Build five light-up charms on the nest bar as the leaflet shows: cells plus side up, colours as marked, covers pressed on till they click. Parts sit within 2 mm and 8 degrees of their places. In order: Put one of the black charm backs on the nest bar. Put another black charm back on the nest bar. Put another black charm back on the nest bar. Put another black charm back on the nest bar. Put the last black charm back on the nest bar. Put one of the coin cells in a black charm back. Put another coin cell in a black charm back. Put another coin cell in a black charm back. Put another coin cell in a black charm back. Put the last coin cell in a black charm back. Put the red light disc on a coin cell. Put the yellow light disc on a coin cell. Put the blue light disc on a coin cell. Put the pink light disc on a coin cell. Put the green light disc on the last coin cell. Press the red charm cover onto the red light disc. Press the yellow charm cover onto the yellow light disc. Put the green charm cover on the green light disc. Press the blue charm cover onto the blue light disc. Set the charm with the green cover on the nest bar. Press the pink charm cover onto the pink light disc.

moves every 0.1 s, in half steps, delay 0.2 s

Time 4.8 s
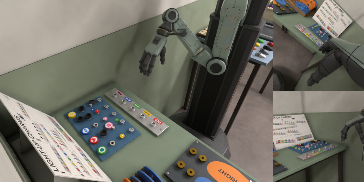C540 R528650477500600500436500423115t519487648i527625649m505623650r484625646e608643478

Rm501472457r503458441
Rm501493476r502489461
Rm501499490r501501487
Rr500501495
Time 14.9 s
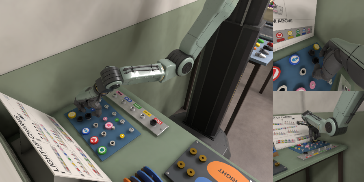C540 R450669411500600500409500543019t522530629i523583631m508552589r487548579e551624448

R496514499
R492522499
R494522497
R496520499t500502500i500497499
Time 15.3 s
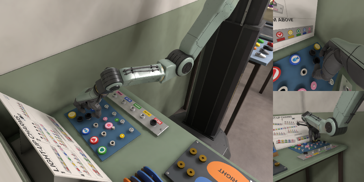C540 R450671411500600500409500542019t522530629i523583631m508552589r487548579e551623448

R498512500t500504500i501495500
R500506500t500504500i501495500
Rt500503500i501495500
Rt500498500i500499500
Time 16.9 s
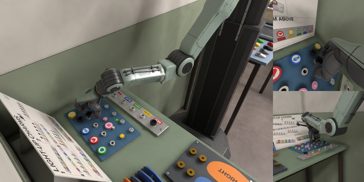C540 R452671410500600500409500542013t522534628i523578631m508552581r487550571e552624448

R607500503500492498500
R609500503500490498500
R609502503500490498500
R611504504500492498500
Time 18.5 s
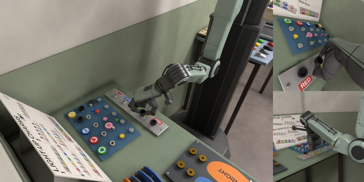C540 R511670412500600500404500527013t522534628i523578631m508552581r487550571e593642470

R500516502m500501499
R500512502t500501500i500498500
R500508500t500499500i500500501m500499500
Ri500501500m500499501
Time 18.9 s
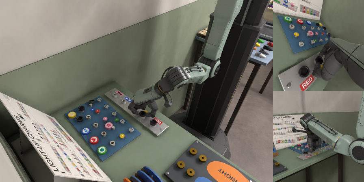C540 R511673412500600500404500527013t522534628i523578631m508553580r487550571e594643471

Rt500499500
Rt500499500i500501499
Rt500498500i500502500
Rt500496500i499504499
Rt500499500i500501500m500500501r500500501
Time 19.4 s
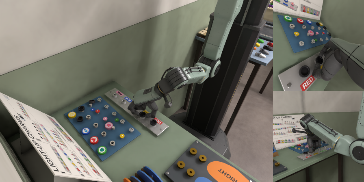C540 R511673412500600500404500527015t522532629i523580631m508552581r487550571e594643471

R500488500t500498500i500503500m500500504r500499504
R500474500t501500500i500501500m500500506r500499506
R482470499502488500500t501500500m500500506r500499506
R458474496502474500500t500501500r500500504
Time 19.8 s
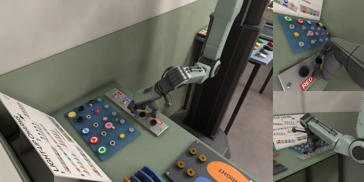C540 R511672412500600500404500527019t522529629i523583631m508552584r487549574e594643471

R430484494502460500500m500500502
R408494493502450502500t499500500r500500501
R396498493502446502500m500500501r500500501
R394498491502444502500
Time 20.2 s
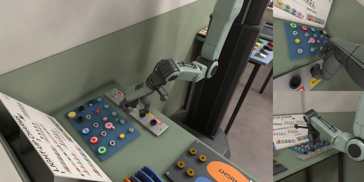C540 R499667411500600502400500503019t522530629i523583630m508552589r487549579e590642468

R394500491502442502500
R394500493501442504500
R394498493499444504500
R396498493500446502500
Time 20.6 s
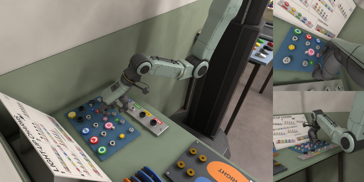C540 R476667410499600504408500461019t522530629i523583630m508552589r487549579e575638464

R404500492502450502500
R416502494499456504500
R424504493499460504500
R434508495500464502500
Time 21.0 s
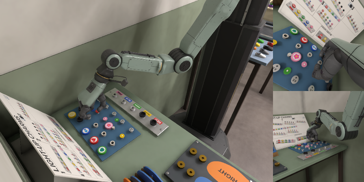C540 R454667408496600504431501428019t522530629i523583630m508552589r487549580e554629461

R444512496500468502500
R464510497500480502500
R486504498500492502500
hold
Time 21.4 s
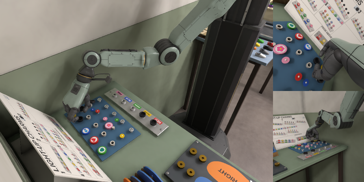C540 R440669407494600504452501413019t522530629i523583630m508552589r487549580e537617460

hold
hold
R500502500
hold
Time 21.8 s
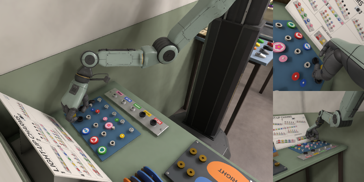C540 R439669407493600503453500412019t522530629i523583630m508552589r487549580e535615460

R502504498
hold
hold
hold
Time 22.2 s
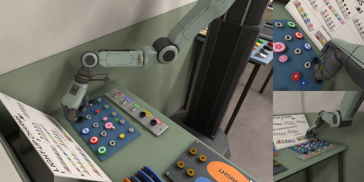C540 R439670407493600503453500412019t522530629i523583630m508552589r487549580e535615460

R499510496
R499522492
R499524492
R501520496t500501500i500498500
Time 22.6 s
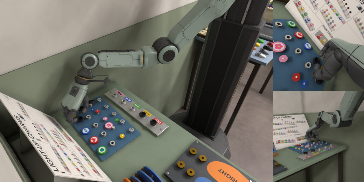C540 R439672406494600503453500412019t522530629i523583630m508552589r487549580e535615460

R500514498t500505500i500495500
R500508500
Ri500495500
Rt500497500i500499500
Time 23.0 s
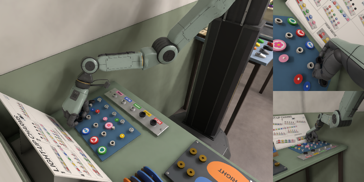C540 R439676405494600503453500412015t522532629i523580630m508552589r487549580e534615459

Rt500499499i500498499m500500498r500500498
Rt501501499m500500496r500500496
Ri501497499
Rt500502500m500500496r500500497
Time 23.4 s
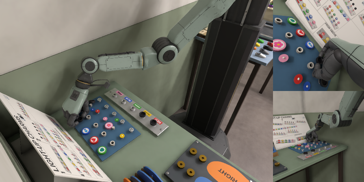C540 R439676405493600503453500412015t522532628i523578630m508552588r487549578e534615459

Rm500500496r500500497
Rt500502499i500497499m500500496r500500497
R500498500m500501497r500501497
hold
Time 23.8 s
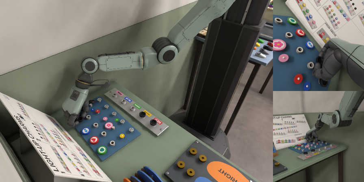C540 R439676405493600503453500412013t522533629i524578630m508552583r487549574e534615459

hold
hold
R500486500
R504474501
R525468508
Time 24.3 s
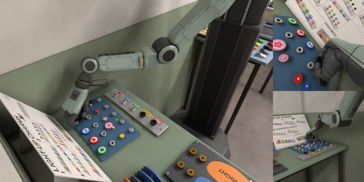C540 R439676405493600503453500412013t523534628i523578630m508553580r487550572e534615459

R548472515
R568484520
R581496524
R593502527
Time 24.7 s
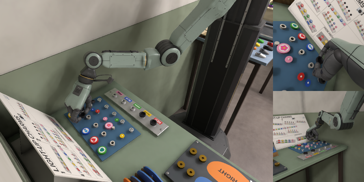C540 R444670407493600503453500412013t523534628i523578630m508553580r487550572e540620461

R601502531
R605502531
R607502531
R606502533
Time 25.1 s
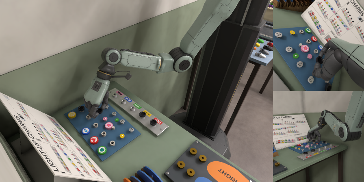C540 R464669413492600503453499412013t523534628i523578630m508553580r487550571e558632466

R604504533
R593504527
R576504523
R548504515
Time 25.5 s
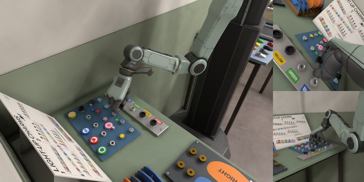C540 R487669420492600503453499412013t523534628i523578630m508553580r487550571e578640473

hold
R502502500
hold
R500500500500500498500
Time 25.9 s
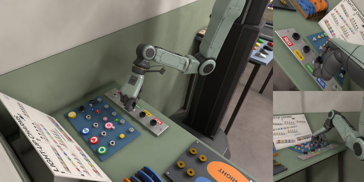C540 R498669423493600503453499412013t523534628i523578630m508553580r487550571e589642476

R502504500
R502512502
R502518502
R500518500t499501500
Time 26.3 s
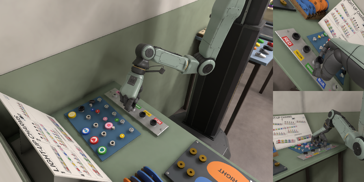C540 R498670423494600503453500412013t523534628i523578630m508553580r487550571e588642476

R500512500i500498500
R500506500t500500499i500500501
R500504500t501499500i500501500
hold
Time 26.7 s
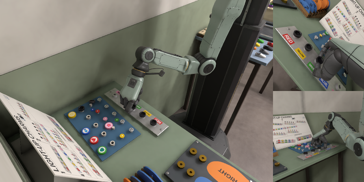C540 R498673424494600503453500412013t522534629i523578630m508553580r487550571e589642476

Rt500498500i500501499
Rt500498500i500502500
Rt500496500i500503499
Rt500498500i500503500m500500502r500500502
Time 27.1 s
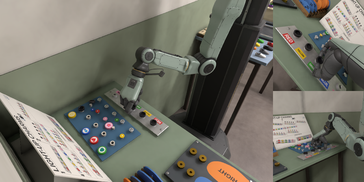C540 R498674424494600503453500412015t523532629i523579630m508553580r487550571e589642476

Rm500499505r500499505
Rm500499506r500499506
Rm500500506r500499505
hold
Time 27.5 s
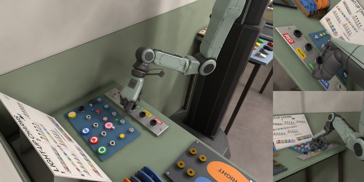C540 R498674424494600503453500412020t523529628i523583630m508553583r487549574e589642476

Rr500500502
Rm500500501
R500498500t499499500i499501500m500500501
R500488500
R500476500t500501500i499500500
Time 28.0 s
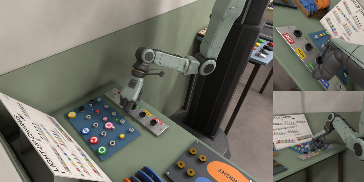C540 R498674424494600503453500412019t523529628i523583630m508553589r487548579e589642476

R482472499500510500500t500501500
R456476500502526500500i500499500
R428486498502538500500
R408494497502546502500
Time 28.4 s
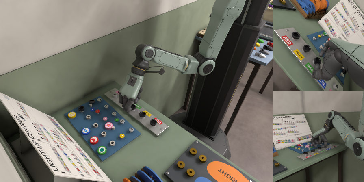C540 R497670424494600504450500413020t522529628i523583630m508553589r487549580e588642476

R397498497503552505500
R395500497503554505500
R395500497503552505500
R396498495503552505500
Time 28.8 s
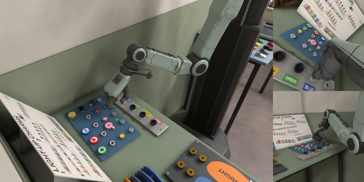C540 R478668423495600507424501435019t522529628i523583630m508553589r487549580e576639471

R395500497503552505500
R395500497505552505500
R411502497505544505500
R432504496503534505500
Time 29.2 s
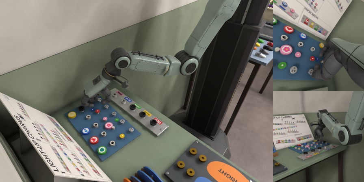C540 R455668423498599511405502470019t522529628i523583630m508553589r487549580e560632463

R462504499501520504500
hold
R500502500
hold
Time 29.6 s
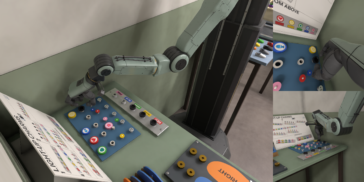C540 R440668423500599514400501496019t522529628i523583630m508553589r487549580e547624456

hold
R496510497
R493522495500502500500
R494524497
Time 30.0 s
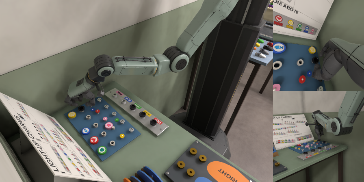C540 R440669423499599514400500496019t522529628i523583630m508553589r487549580e548624456

R498522498500500500500i500499500
R498516500t500504500i500496500
R500508500i501495500
Rt500504500i501495500
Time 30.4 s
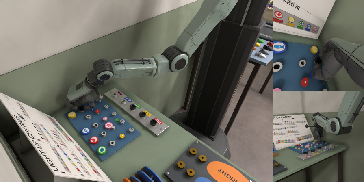C540 R439674422500599514400500497019t522529628i523582630m508553589r487549580e547623455

Rt500503500i501495500
Rt500499499i500499499m500500499
Rt500500499i500498499m500500496r500500497
R500502500r500500496
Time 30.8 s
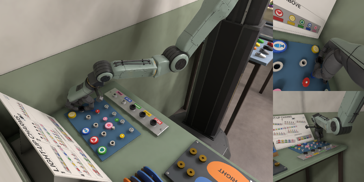C540 R439675422500599514400500496013t522533629i524578631m508553589r487549580e547623455

Rt500503499i500497499m500500496
R500498500m500500496r500500497
R500490500m500500496r500500497
R502478500t500501500m500500497r500500497
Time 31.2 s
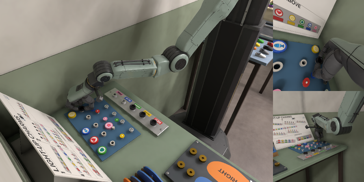C540 R438675422500599514400500496013t522533628i523578630m508553585r487549576e547623455

R521472505m500500498r500501497
R547474513
R574486521
R595494528
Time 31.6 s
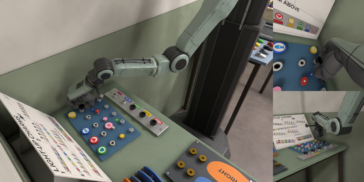C540 R440671423499599514400500496013t522534628i523578630m508553581r487549572e548625456

R607500531
R607502531
R607502529
R605502529
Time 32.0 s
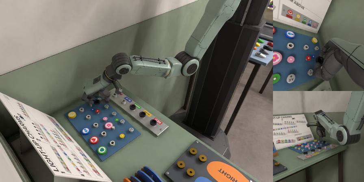C540 R460669428499599513400499496013t522534628i523578630m508553580r487550571e565635462

R591504527
R572504520
R543504512
R516502504
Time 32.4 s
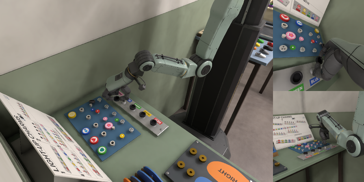C540 R482669434498599513400499496013t522534628i523578630m508553580r487550571e584641471

hold
hold
R500508502
R500514502
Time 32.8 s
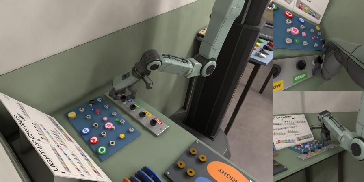C540 R487669436499599514400500496013t522534628i523578630m508553580r487550571e588642473

R500518500
R500516500
R500510500i500499500
R500504500t500499500i500501500
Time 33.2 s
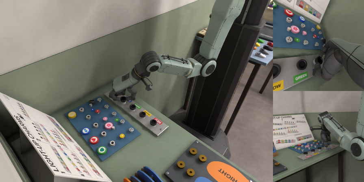C540 R487672436500599514400500496013t522534628i523578630m508553580r487550571e589642473

hold
Rt500498500i500501500
Ri500501500
Rt500496501i499503500
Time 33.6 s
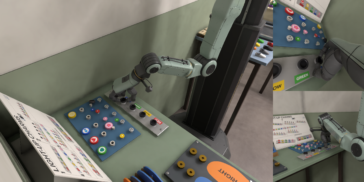C540 R487673436500599514400500496014t522533629i523579630m508553580r487550571e589642473

Rt500497500
R500498500t500499500i500502500m500500504r500499504
R500484500t500499500i500502500m500500506r500499506
R496470499t500501500i500501500m500500507r500499506
R476470501498508500500r500500504
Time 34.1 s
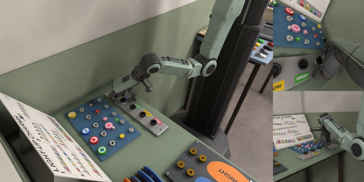C540 R487673436500599514400500496019t522529629i523582631m508553581r487549572e589642473

R449478501494518501500m500500503
R419486501492526501500r500500502
R399496500490530503500
R393500499490530503500
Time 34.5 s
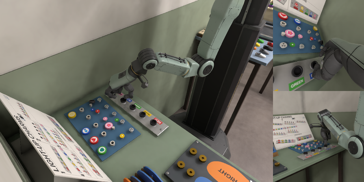C540 R482667436500599511400500503019t522530629i523583631m508553588r487549579e583641471

R397504499490530503500
R415510500492526503500
R437516499493520503500
R468510499495510503500
